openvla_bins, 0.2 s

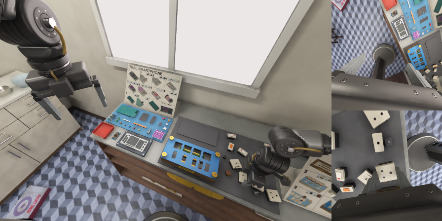R 365 310 609, 0 68 73, -39 67 -63, 46. L -239 -6 377, 0 69 72, 91 -31 29, 110. Base. Camera 1536, 0 -69 -72

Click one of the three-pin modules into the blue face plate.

109 111 128 127 91 88 87 128 128 128 128 128 128 255 128 128 128
